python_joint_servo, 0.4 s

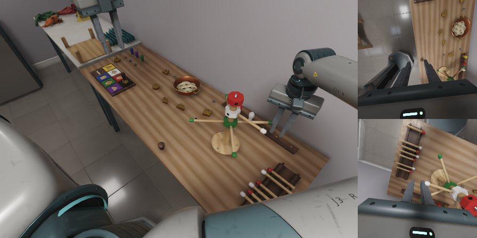R joints 112 52 -119 95 -78 77 46, 625 -378 280, 0 0 -100, 13 99 0, 21. L joints 128 42 -104 108 120 -93 136, 521 210 498, 0 0 -100, 95 -31 0, 44. Torso joints 763. Base. Camera 113 -325 803, 56 38 -74, 52 -85 -5
right.servo_j([1.948, 0.907, -2.080, 1.665, -1.361, 1.343, 0.803])
right.gripper.move(0.021)
left.servo_j([2.238, 0.726, -1.814, 1.887, 2.102, -1.622, 2.374])
left.gripper.move(0.044)
torso.move(0.763)
base.move(0.000, 0.000, 0.000)

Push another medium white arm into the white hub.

right.servo_j([1.884, 0.976, -2.168, 1.666, -1.425, 1.225, 1.542])
right.gripper.move(0.018)
left.servo_j([2.239, 0.725, -1.814, 1.886, 2.103, -1.624, 2.374])
